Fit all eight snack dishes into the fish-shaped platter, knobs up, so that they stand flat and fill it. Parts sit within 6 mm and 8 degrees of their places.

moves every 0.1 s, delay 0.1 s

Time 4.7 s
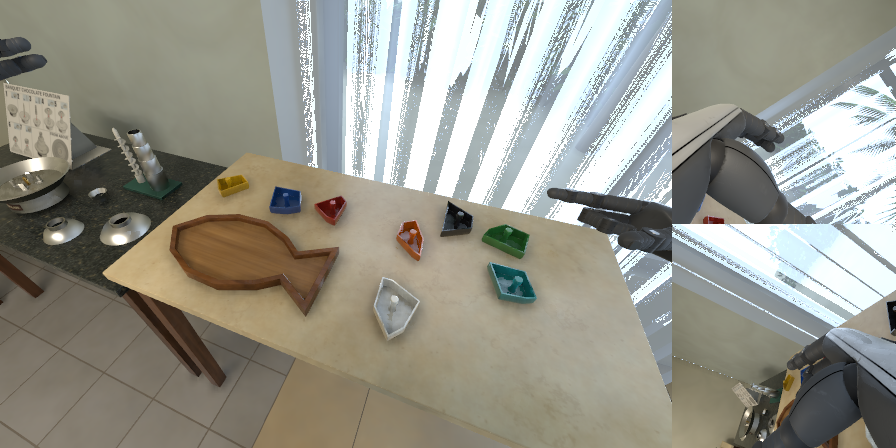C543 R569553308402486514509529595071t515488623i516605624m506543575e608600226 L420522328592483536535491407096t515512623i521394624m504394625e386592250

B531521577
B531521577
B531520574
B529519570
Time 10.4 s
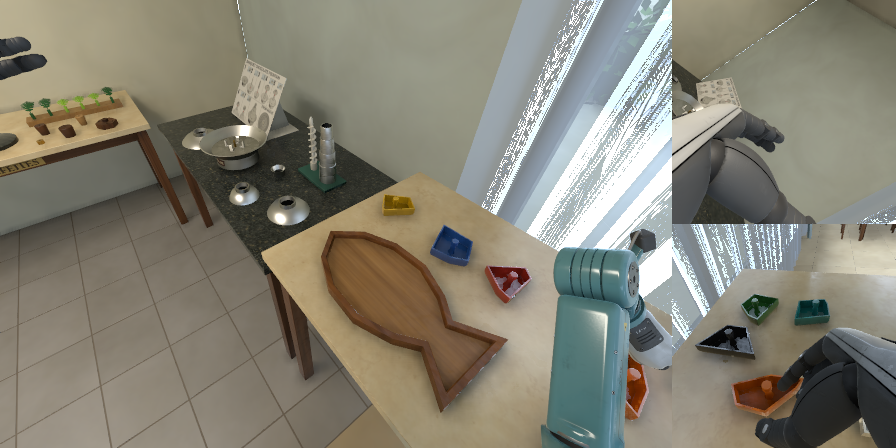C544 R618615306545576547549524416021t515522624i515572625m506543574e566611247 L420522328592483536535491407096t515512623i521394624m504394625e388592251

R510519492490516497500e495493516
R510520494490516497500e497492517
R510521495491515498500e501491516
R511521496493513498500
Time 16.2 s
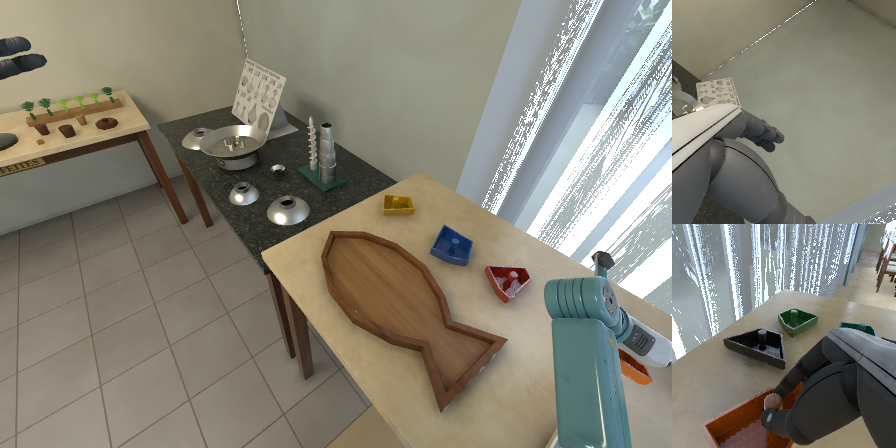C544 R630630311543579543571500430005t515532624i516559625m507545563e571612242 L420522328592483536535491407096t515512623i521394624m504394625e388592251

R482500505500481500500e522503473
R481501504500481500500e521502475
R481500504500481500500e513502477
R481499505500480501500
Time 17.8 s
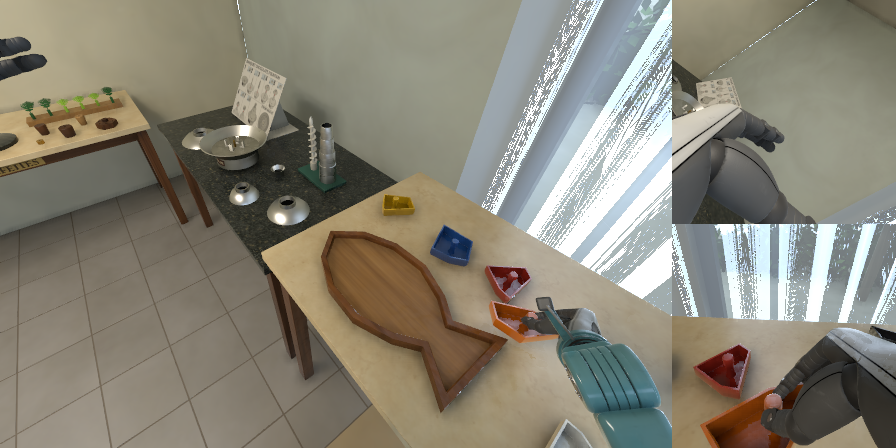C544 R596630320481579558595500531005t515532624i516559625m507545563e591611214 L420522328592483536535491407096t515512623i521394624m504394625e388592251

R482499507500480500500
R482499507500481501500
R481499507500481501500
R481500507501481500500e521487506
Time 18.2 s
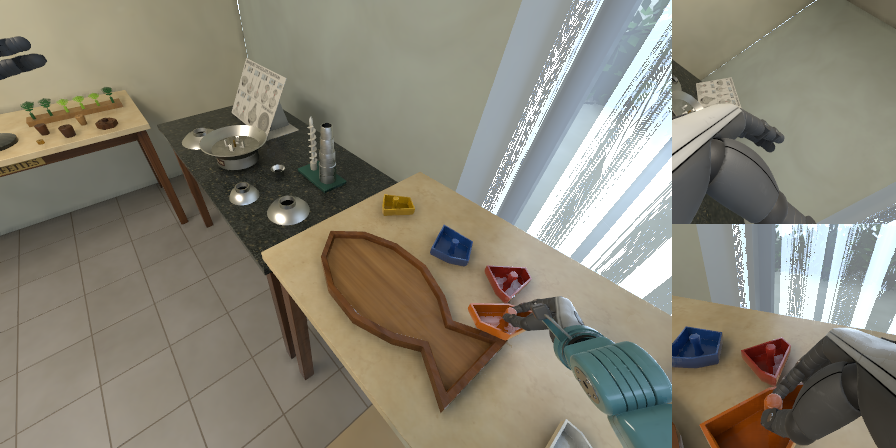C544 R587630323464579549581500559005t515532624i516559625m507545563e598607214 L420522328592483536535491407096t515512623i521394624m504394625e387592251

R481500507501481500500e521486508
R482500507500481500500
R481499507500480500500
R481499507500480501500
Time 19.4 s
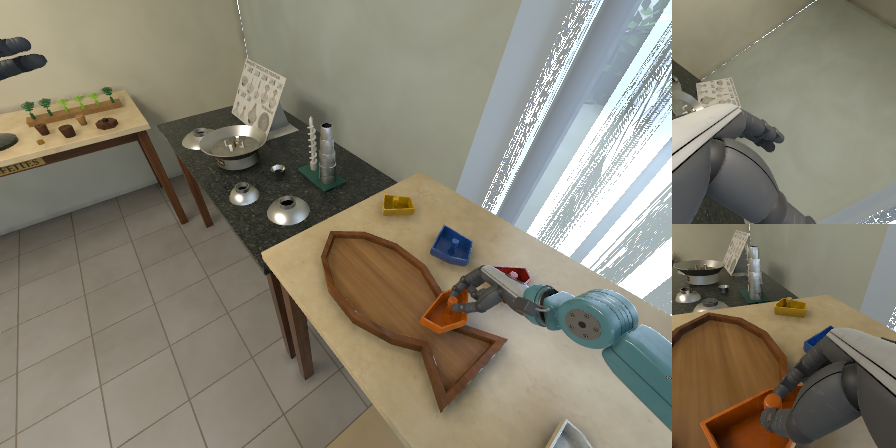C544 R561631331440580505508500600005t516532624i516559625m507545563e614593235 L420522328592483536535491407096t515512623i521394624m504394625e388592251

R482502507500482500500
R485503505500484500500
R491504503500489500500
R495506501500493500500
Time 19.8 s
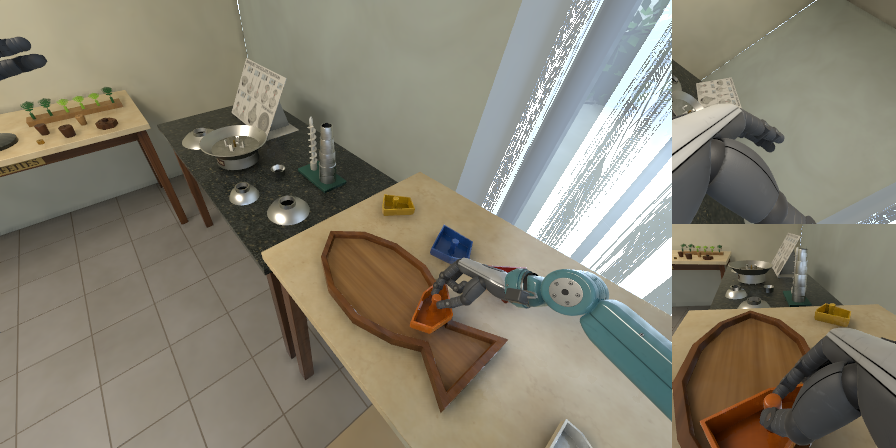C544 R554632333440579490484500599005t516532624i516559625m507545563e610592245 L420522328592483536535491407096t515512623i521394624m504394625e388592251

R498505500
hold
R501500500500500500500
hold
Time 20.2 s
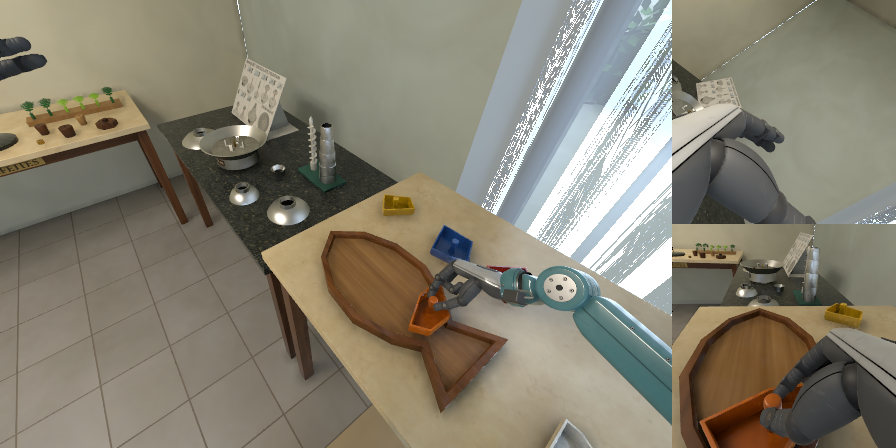C544 R553634333440579487480500598005t516532624i516559625m507545563e609592247 L420522328592483536535491407096t515512623i521394624m504394625e388592251

hold
hold
R500501501501497501500
R501504501502495502500
R500505501
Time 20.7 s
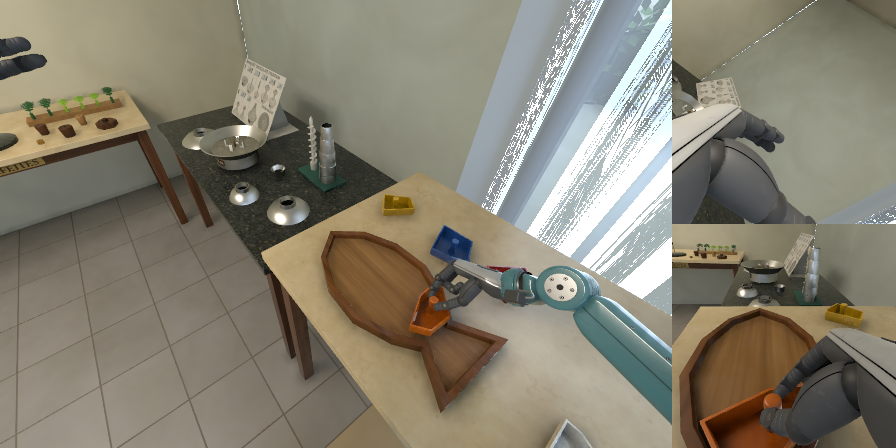C544 R553634333440579487478500598005t516532624i516559625m507545563e608592247 L420522328592483536535491407096t515512623i521394624m504394625e388592251

R500506500500499501500
R500505500
R500505500
R500505500
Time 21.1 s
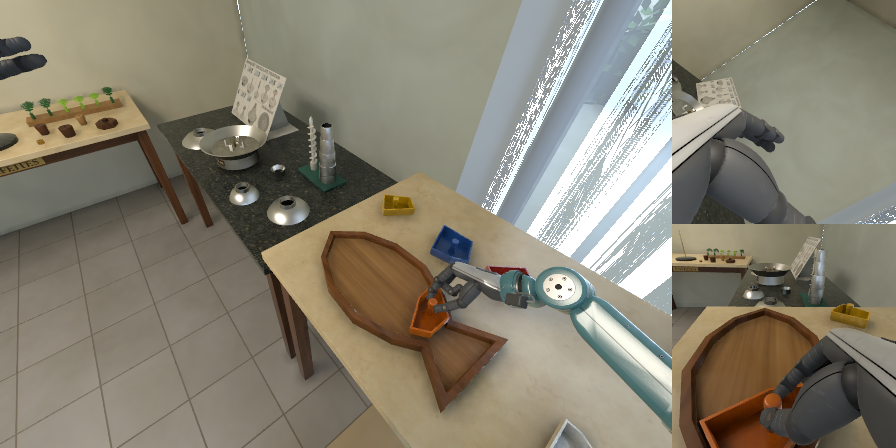C544 R554636333439578486475498597005t516532624i516559625m507545563e607593248 L420522328592483536535491407096t515512623i521394624m504394625e388592251

R500506500
R500506500
R500505500
R500503500
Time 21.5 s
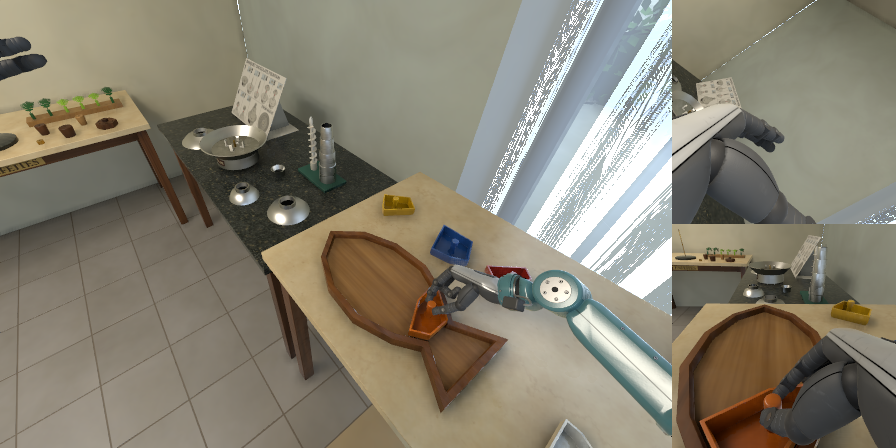C544 R553638333439578486475498597005t516532624i516559625m507545563e606594248 L420522328592483536535491407096t515512623i521394624m504394625e388592251

hold
hold
Rt500507498i501493498
R500500499t500501500i500499500
Rt500499500i500501500
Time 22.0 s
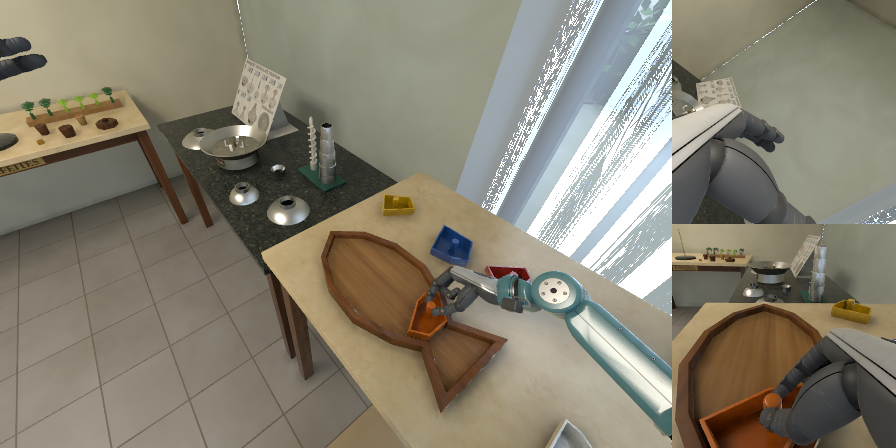C544 R553639334439578486475498597005t516532624i516559625m507545563e605594248 L420522328592483536535491407096t515512623i521394624m504394625e388592251

R500499500t500498500i500501500
R500497500t500498500i500502500
R500495500t500498500i500503500
R500491500t500493500i500509500m500500502
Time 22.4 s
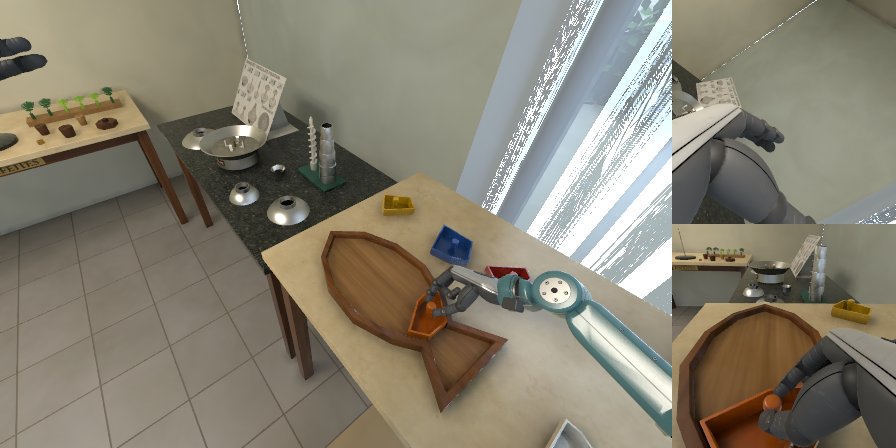C544 R553639333439578486475498597009t516529624i516562625m507545563e606594248 L420522328592483536535491407096t515512623i521394624m504394625e388592251

R501486499i500509500m500500504
R508480493500504500500t499494500m500497506
R516477485500509500500i499504500m500498508
R526482474500514500500m500499507
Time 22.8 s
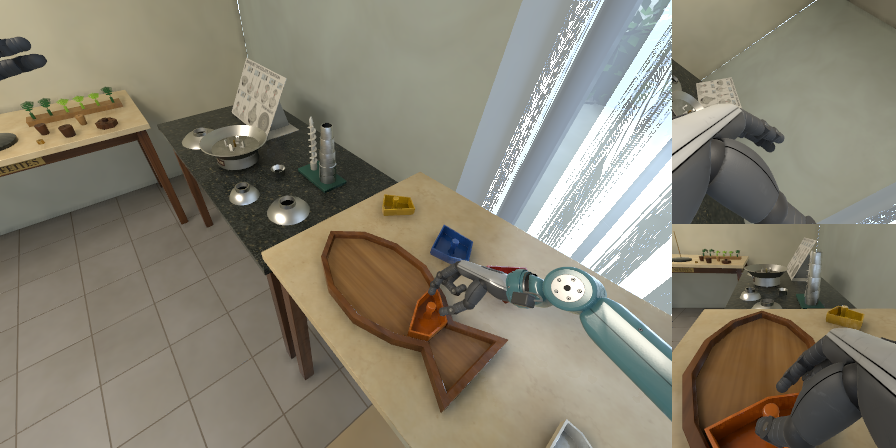C544 R555633332439578487477498597019t516523624i516570625m507544567e609592246 L420522328592483536535491407096t515512623i521394624m504394625e388592251

R533490467500517500500i500501500
R538496463500519500500
R539499461500519500500
R539500461499519500500
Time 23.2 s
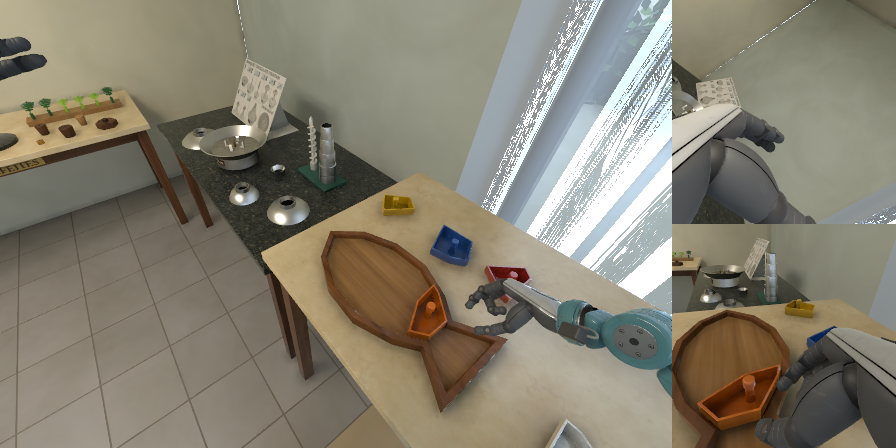C544 R570628318438579504505498600021t515522624i515572625m507543573e621586227 L420522328592483536535491407096t515512623i521394624m504394625e388592251

R538500462499518501500m500501501
R534500466500516501500e515463462
R529500471500514500500e510468469
R526501473499513500500e504476471
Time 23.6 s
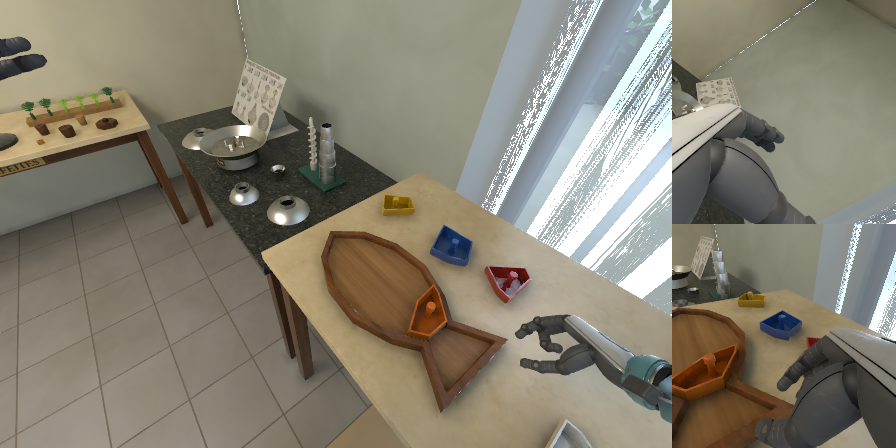C544 R585628304441578520529498596021t515522624i515572625m507544574e629572207 L420522328592483536535491407096t515512623i521394624m504394625e388592252

R525501474499513500500
R525501474499513500500
R526501472499513500500
R532501467500516500500
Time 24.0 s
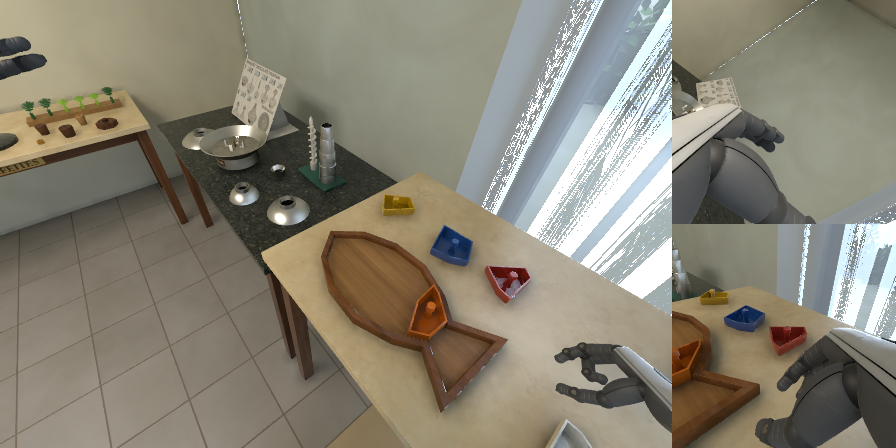C544 R596627293446578530546499589021t515522624i515572625m507544574e629565194 L420522328592483536535491407096t515512623i521394624m504394625e388592251

R537501463500518500500
R539501461499519500500
R539501461499519500500e464505456
R539501461499519500500e458511459
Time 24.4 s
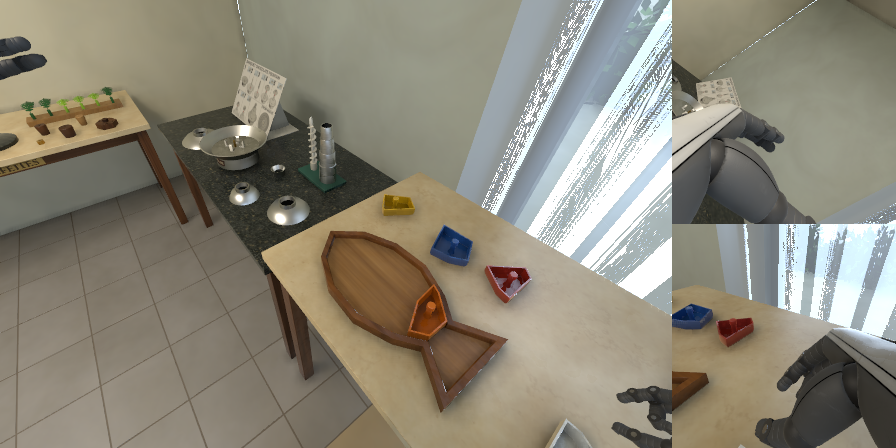C544 R612628279455579542567499574021t515522624i515572625m507544574e619565174 L420522328592483536535491407096t515512623i521394624m504394625e388592252

R538501461500519500500e455515466
R538500462500519499500e455518474
R538501462499519499500e455521480
R538500463499519500500e456525487
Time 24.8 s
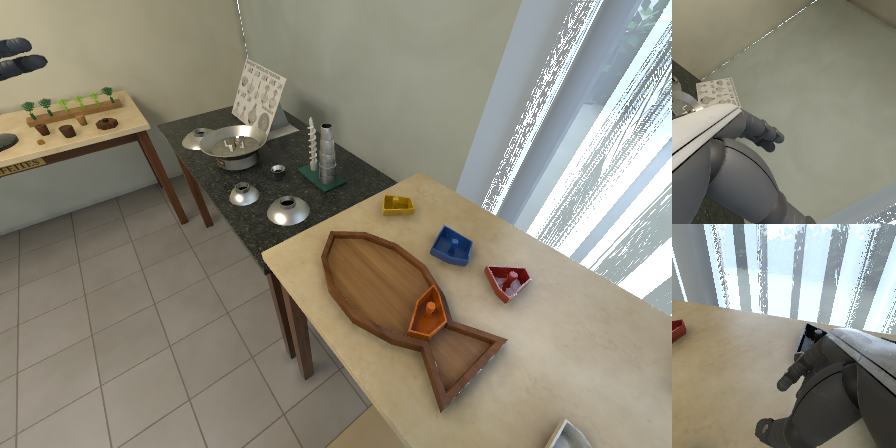C544 R629628263469579553585499552021t515522624i515572625m507544574e601571160 L420522328592483536535491407096t515512623i521394624m504394625e388592251

R537500463500519500500e458528495
R537501463500519500500e461530502
R537501463500519500500e470525505
R537502463499519500500
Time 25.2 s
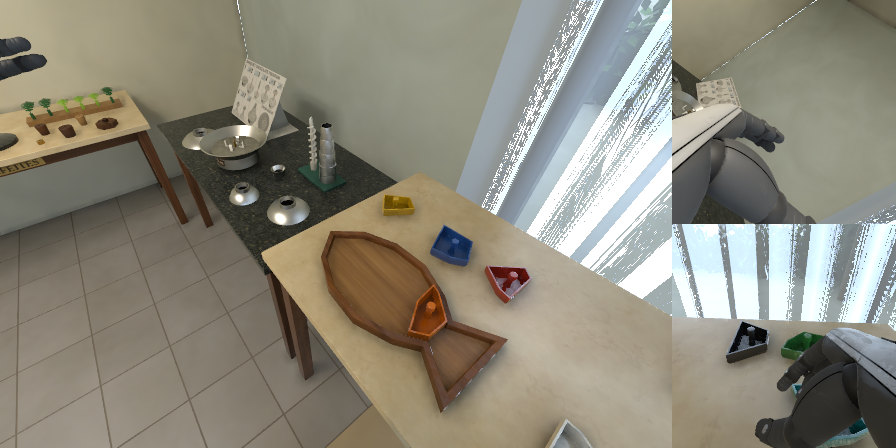C544 R645628247484579559596499527021t515522624i515572625m507544574e584581157 L420522328592483536535491407096t515512623i521394624m504394625e388592251

R536504465499519500500
R531507470500518500500
R524511476500515500500
R515513485500510500500
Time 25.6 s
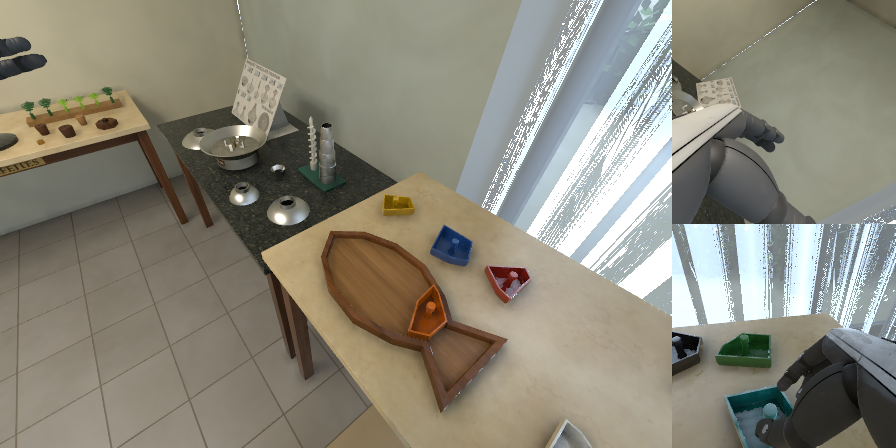C544 R660630233499579561600500501021t515522624i515572625m507544574e578587159 L420522328592483536535491407096t515512623i521394624m504394625e388592251

R508513493
R503508498
hold
hold
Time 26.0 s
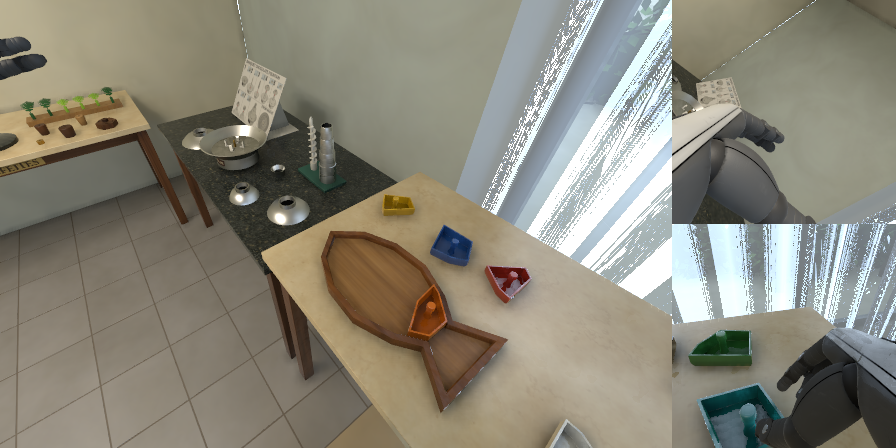C544 R663634230503579561600500495021t515522624i515572625m507544574e577590161 L420522328592483536535491407096t515512623i521394624m504394625e388592251

R500505506499501500500t500503500i500497500
R500512512t500505500i500495500
R500515516
R500515516t500504500i500495500
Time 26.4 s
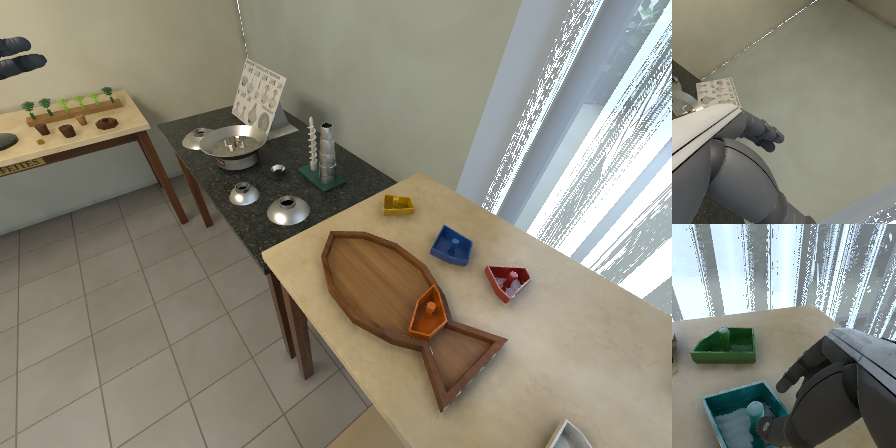C544 R663636232503579561600500494018t515524624i516570625m507544574e577593163 L420522328592483536535491407096t515512623i521394624m504394625e388592251

R500512512t500504500i500495500
R500508508i500495500
Rt500504500i500495500
R500501501t500504500i500495500
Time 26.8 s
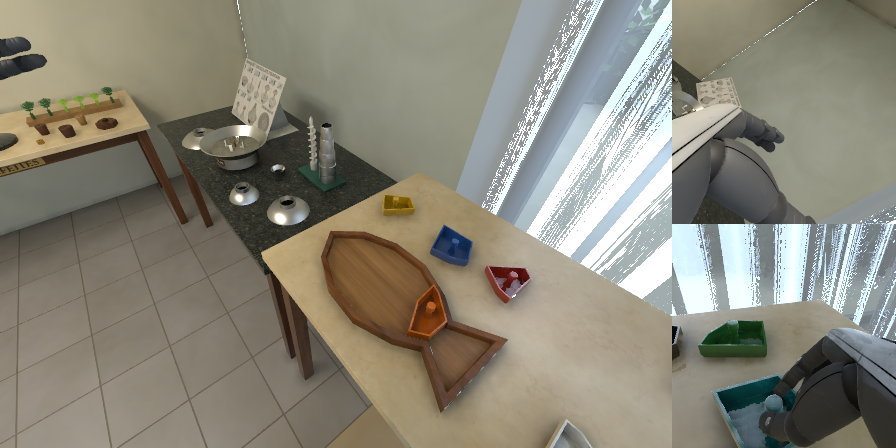C544 R663641238503580561600500494010t515529624i516564626m507544574e577597168 L420522328592483536535491407096t515512623i521394624m504394625e388592251

Rt500504500i501494500
Rt499500500i500498500
Rt500505499i501494498m500500499
Rt501510497i502489496m500500497
Rt501514495i502486494
Ri502487495m500500497
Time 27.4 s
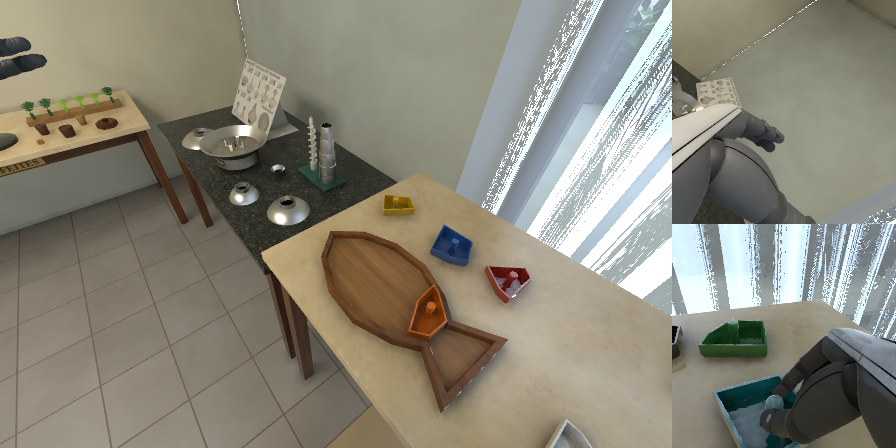C544 R663642238503580561600500494005t515531624i516559626m507544573e577597168 L420522328592483536535491407096t515512623i521394624m504394625e388592251

Rt501515495i502486495m500500497
Rt501515496m500500497
R501498500m500500497
R500493500
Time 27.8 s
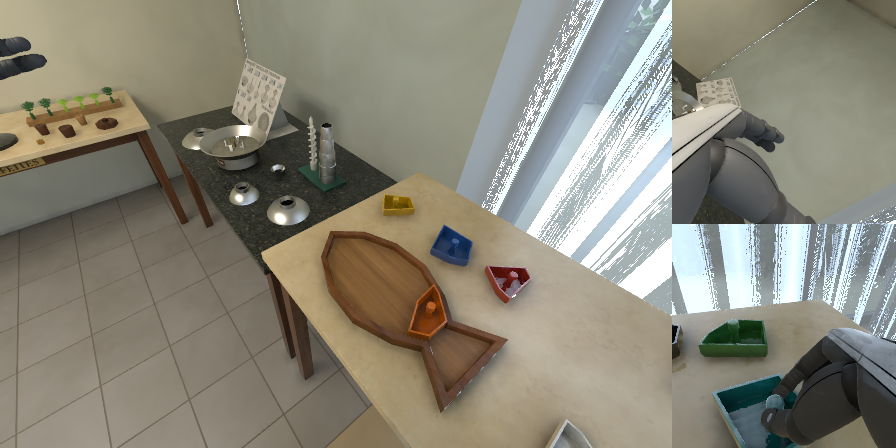C544 R663642238503580561600500494005t515532624i516559625m507544569e577597168 L420522328592483536535491407096t515512623i521394624m504394625e388592251

R500485501t502514496m500500497
R497473503
R493463509
R483463520500499500500m500500497
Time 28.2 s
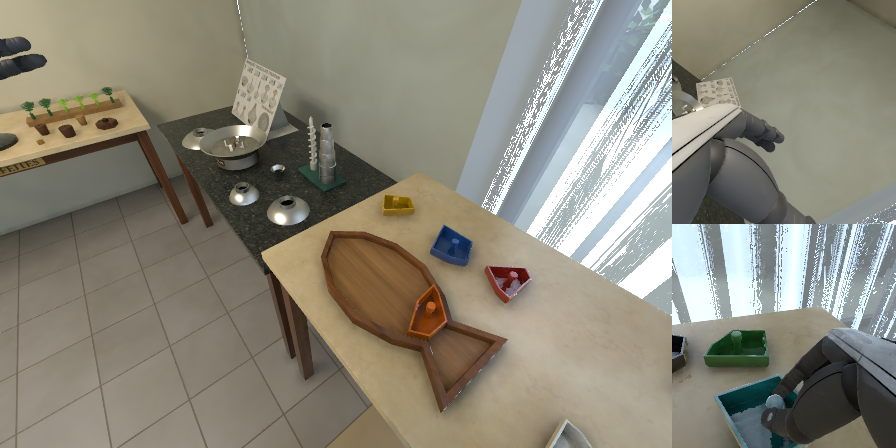C544 R662634239503580560600500494004t515532624i516559625m507544566e577596167 L420522328592483536535491407096t515512623i521394624m504394625e387592251

R475471532500498500500
R469483539500497500500
R466493543500497500500
R465498544m500501499
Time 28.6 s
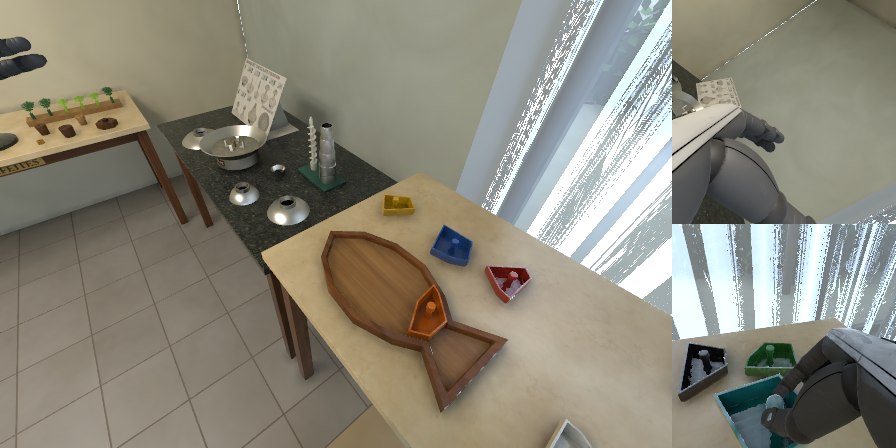C544 R651623252502580560600500497004t515532624i516559625m507544564e577599171 L420522328592483536535491407096t515512623i521394624m504394625e388592251

R465499544501498500500e494517525
R465499544501497500500e503510518
R465500543500497500500e503510520
R464500542500497500500e504511523
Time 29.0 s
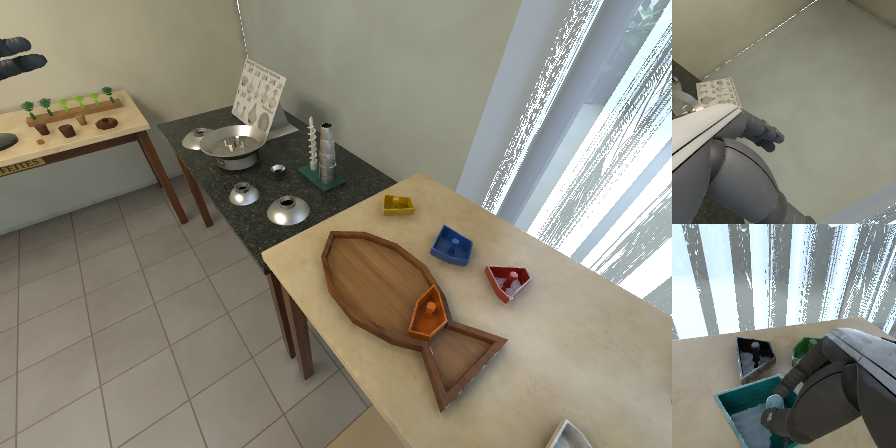C544 R638623269501580561600500500005t515532624i516559625m507545563e575607180 L420522328592483536535491407096t515512623i521394624m504394625e388592251

R462500542500497500500e504510524
R461500540500497500500e501511527
R460499539500497501500e503509527
R458500537500497501500e498509528
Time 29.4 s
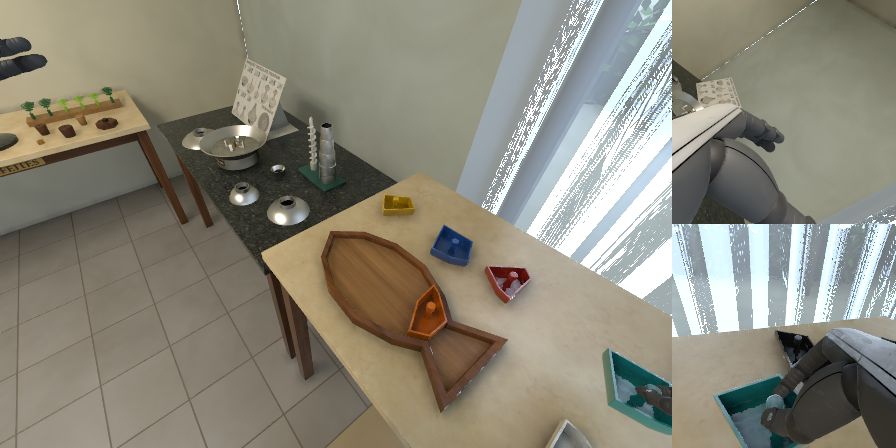C544 R622624286499580560600499503005t515532624i516559625m507545563e575611191 L420522328592483536535491407096t515512623i521394624m504394625e388592251

R457500535500497500500e498508528
R455500533501497500500e500507527
R454500531e504504528
R453500529500498501500e498504529
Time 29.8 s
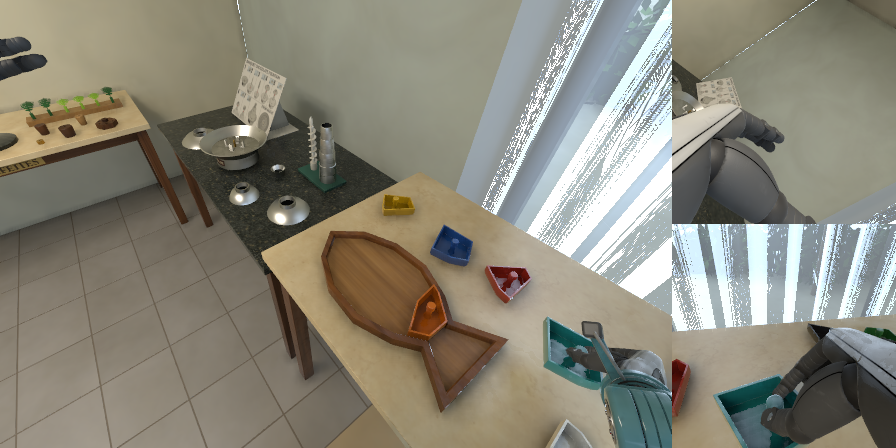C544 R602623303496580560600499507005t515532624i516559625m507545563e575615203 L420522328592483536535491407096t515512623i521394624m504394625e388592251

R452500528500497501500e499502531
R450500526500497501500e503501532
R450500523500497500500e502500533
R449500521500497500500e501498535
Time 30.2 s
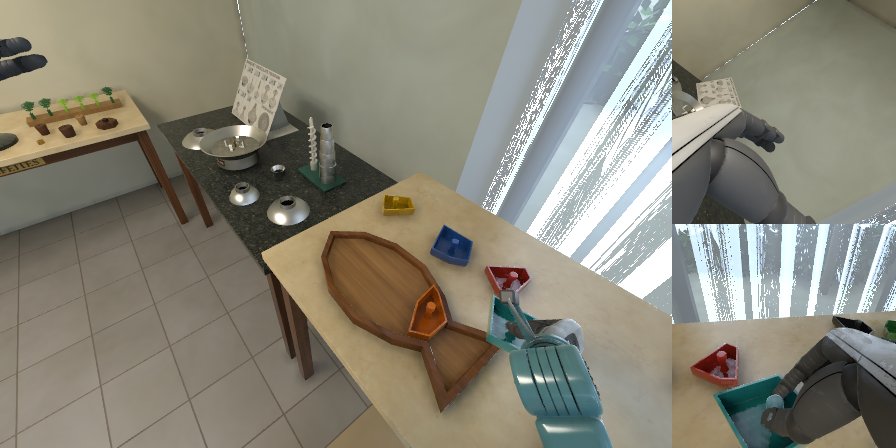C544 R581624315494580560599500510005t515532624i516559625m507545563e575616216 L420522328592483536535491407096t515512623i521394624m504394625e388592251

R448500520500497500500e493498534
R448500519500497501500e480499531
R447500519500497501500e470499527
R447500519500497500500e466497525
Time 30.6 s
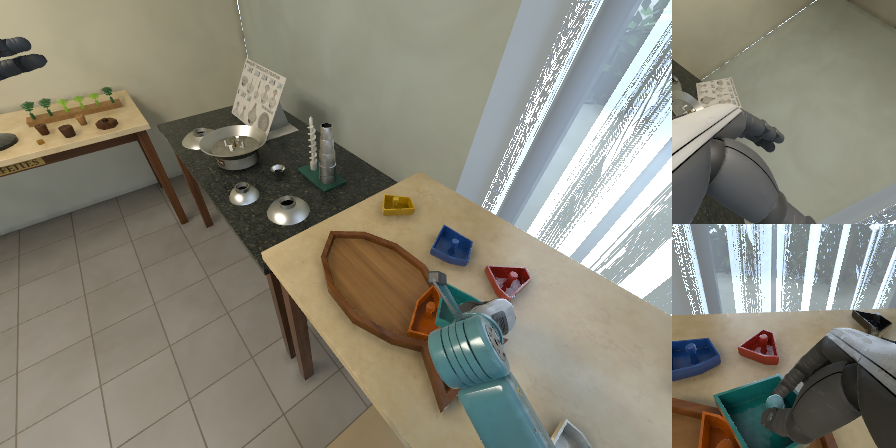C544 R559624323492580560599500514005t515532624i516559625m507545563e571615230 L420522328592483536535491407096t515512623i521394624m504394625e388592251

R448502518500497500500e468495523
R453507516500497501500e479493523
R461512514e491492523
R477514509e501494517
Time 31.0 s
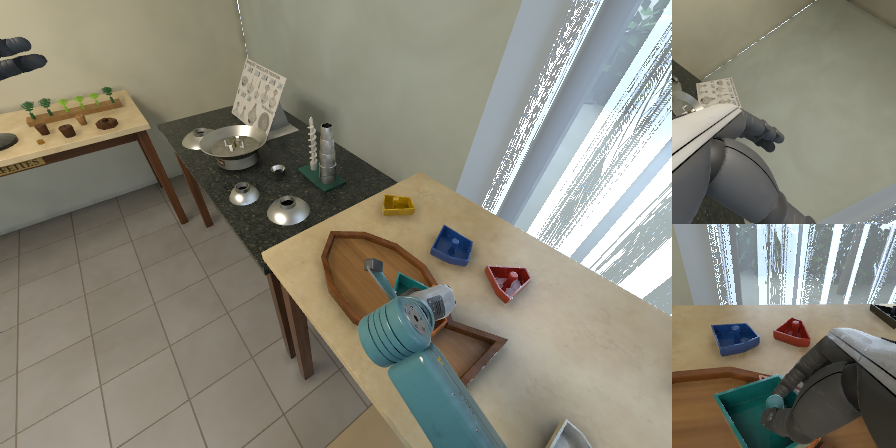C544 R540626330490580560599499517005t515532624i516559625m507545563e559614241 L420522328592483536535491407096t515512623i521394624m504394625e388592251

R491514503500499500500e504498507
R499509500t503514495
hold
hold
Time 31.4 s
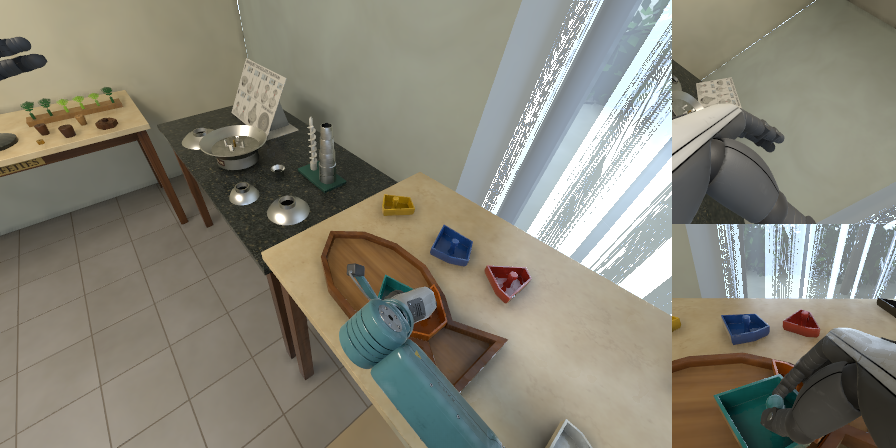C544 R534631332490580560598499518005t515532624i516559625m507545563e559612245 L420522328592483536535491407096t515512623i521394624m504394625e387592251

hold
R500500499501500501500
R499501498504501501500
R499502497505501501500
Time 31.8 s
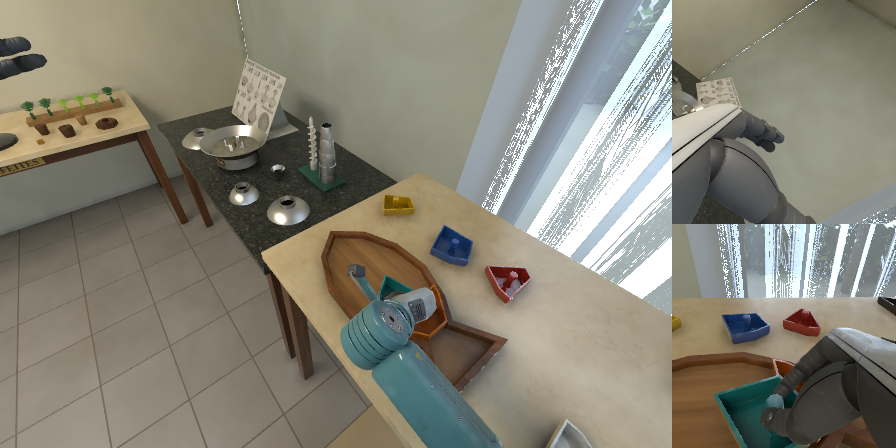C544 R534631332489579560598500518005t516532624i516559625m507545563e559612244 L420522328592483536535491407096t515512623i521394624m504394625e388592251

R500504499
R500505500
R500505500
R500505499
